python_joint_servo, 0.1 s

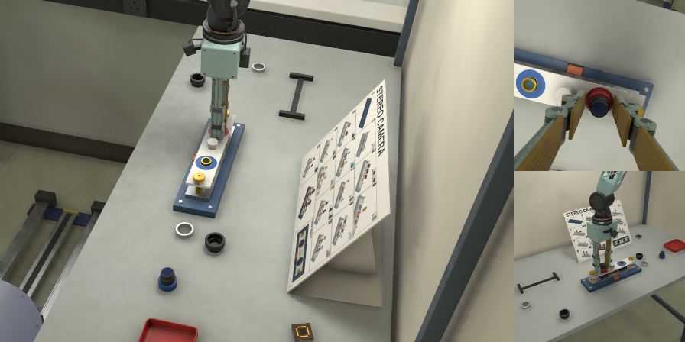R joints -31 43 112 0 25 -155, 641 373 894, 0 0 -100, -11 99 0, 47. Torso joints 165. Base. Camera 889 -829 1851, -9 74 -67, 98 19 8
arm.servo_j([-0.548, 0.748, 1.952, 0.001, 0.445, -2.705])
arm.gripper.move(0.047)
torso.move(0.165)
base.move(0.000, 0.000, 0.000)

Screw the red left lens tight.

arm.servo_j([-0.549, 0.749, 1.951, 0.000, 0.445, -2.887])
arm.gripper.move(0.007)
